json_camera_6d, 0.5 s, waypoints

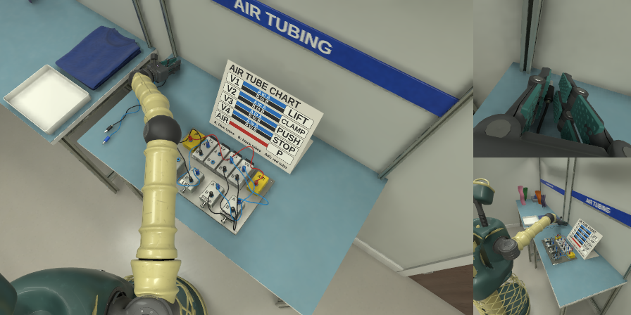R -294 -446 1504, 54 -50 68, 81 52 -26, 16. Base. Camera 1191, 0 -43 -90
{"arm": {"position": [-0.294, -0.446, 1.504], "rotation": [0.229, -0.693, -0.683, 0.812, 0.523, -0.258], "gripper": 0.016}, "base": [0.000, 0.000, 0.000]}

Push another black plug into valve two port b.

{"arm": {"position": [-0.293, -0.450, 1.491], "rotation": [0.236, -0.688, -0.686, 0.810, 0.529, -0.252], "gripper": 0.000}, "base": [0.000, 0.000, -0.001]}
